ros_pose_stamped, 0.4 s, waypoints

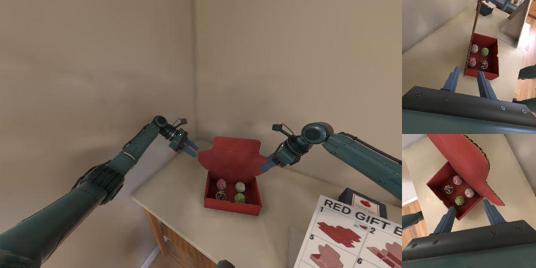R 553 -190 1008, 24 41 -88, 84 -54 -3, 64. L 613 117 986, 1 -76 -65, -100 0 -2, 40. Base. Camera 118 13 1395, 84 13 -52, 15 -99 0
right_pose: {position: {x: 0.5533, y: -0.1896, z: 1.0075}, orientation: {x: -0.854, y: -0.459, z: -0.208, w: 0.130}}
right_gripper: {position: 0.0639}
left_pose: {position: {x: 0.6135, y: 0.1173, z: 0.9864}, orientation: {x: 0.638, y: -0.645, z: 0.302, w: 0.293}}
left_gripper: {position: 0.0403}
base: {forward: 0.0000, left: 0.0000, turn_left: 0.000}

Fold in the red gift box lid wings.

right_pose: {position: {x: 0.6003, y: -0.2330, z: 1.0175}, orientation: {x: -0.729, y: -0.631, z: -0.197, w: 0.179}}
left_pose: {position: {x: 0.6127, y: 0.1182, z: 0.9863}, orientation: {x: 0.638, y: -0.645, z: 0.302, w: 0.293}}
base: {forward: -0.0001, left: 0.0000, turn_left: 0.000}
